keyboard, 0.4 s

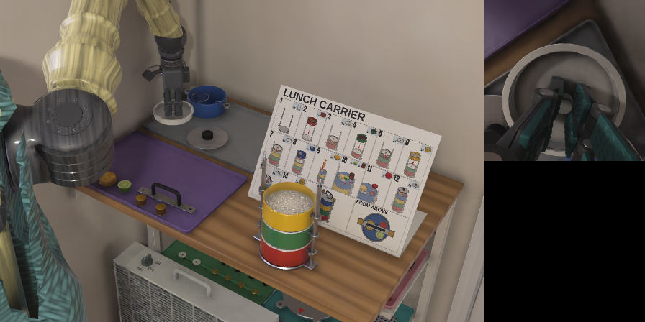R -177 1055 1718, -1 100 2, -13 -2 99, 13. Base. Camera 1985, 1 59 81, 100 -2 0

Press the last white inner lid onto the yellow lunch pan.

> d40 r73 s68 e18 x13
